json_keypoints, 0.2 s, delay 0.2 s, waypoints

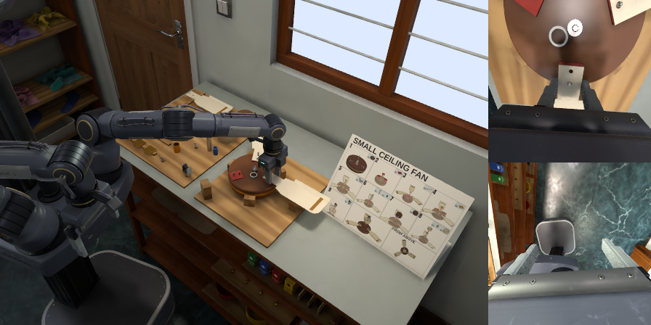R 395 -207 400, 0 0 -100, 0 -100 0, 110. L 619 392 102, 4 -2 -100, 30 95 0, 40. Base. Camera 948 -627 1201, -29 66 -69, 92 39 -1
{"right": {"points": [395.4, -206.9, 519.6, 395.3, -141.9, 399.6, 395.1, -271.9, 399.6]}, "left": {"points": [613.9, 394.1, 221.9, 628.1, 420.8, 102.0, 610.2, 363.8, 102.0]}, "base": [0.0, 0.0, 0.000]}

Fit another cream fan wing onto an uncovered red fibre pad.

{"right": {"points": [395.3, -207.0, 519.5, 395.3, -142.0, 399.6, 395.1, -272.0, 399.5]}, "left": {"points": [613.6, 394.1, 215.7, 626.7, 415.7, 95.8, 611.8, 368.4, 95.9]}, "base": [0.2, -0.1, 0.000]}
